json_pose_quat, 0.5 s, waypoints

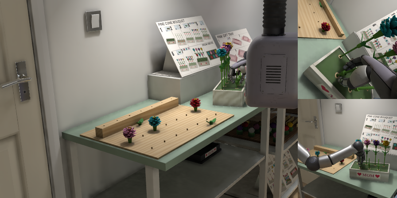R 211 -626 868, 2 0 -100, 100 -5 2, 22, tips 13 22 104, 20 57 105, 5 56 106, -8 34 55. Base. Camera 40 1216 1311, 31 -91 -27, -95 -31 -5
{"arm": {"position": [0.211, -0.626, 0.868], "rotation": [0.007, 0.724, 0.690, 0.005], "gripper": 0.022, "thumb": [0.013, 0.022, 0.104], "index": [0.020, 0.057, 0.105], "middle": [0.005, 0.056, 0.106], "ring": [-0.008, 0.034, 0.055]}, "base": [0.000, 0.000, 0.000]}

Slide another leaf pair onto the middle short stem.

{"arm": {"position": [0.204, -0.622, 0.927], "thumb": [0.013, 0.021, 0.104], "middle": [0.005, 0.056, 0.105]}}
